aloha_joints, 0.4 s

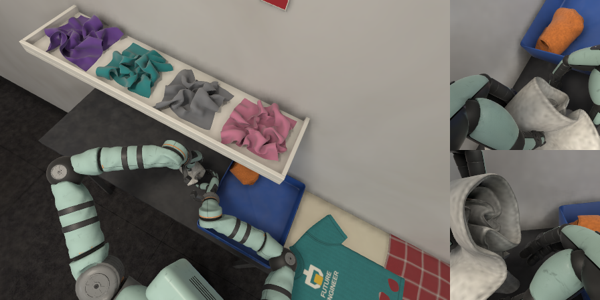R joints 91 22 -64 101 45 -90 160, 573 166 861, 25 75 -61, 95 -32 0, 53, tips 13 7 105, 18 72 105, 3 72 105. L joints 120 82 -86 111 113 -78 63, 570 206 926, -13 5 -99, -94 30 14, 13, tips 13 -26 105, 18 -51 105, 4 -53 105. Torso joints 100. Base. Camera 267 23 1776, 45 11 -89, 46 -88 12
[2.101, 1.422, -1.495, 1.935, 1.973, -1.362, 1.096, 0.17, 0.013, -0.026, 0.105, 0.018, -0.051, 0.105, 0.004, -0.053, 0.105, 1.585, 0.378, -1.114, 1.765, 0.782, -1.564, 2.794, 0.65, 0.013, 0.007, 0.105, 0.018, 0.072, 0.105, 0.003, 0.072, 0.105, 0.100, 0.000, 0.000, 0.000]

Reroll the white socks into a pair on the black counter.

[2.099, 1.426, -1.495, 1.939, 1.973, -1.361, 1.096, 0.00, 0.013, -0.031, 0.103, 0.017, -0.047, 0.104, 0.004, -0.051, 0.105, 1.585, 0.375, -1.115, 1.766, 0.783, -1.568, 2.795, 0.66, 0.013, 0.006, 0.105, 0.018, 0.072, 0.105, 0.003, 0.072, 0.105, 0.101, 0.000, 0.000, 0.000]
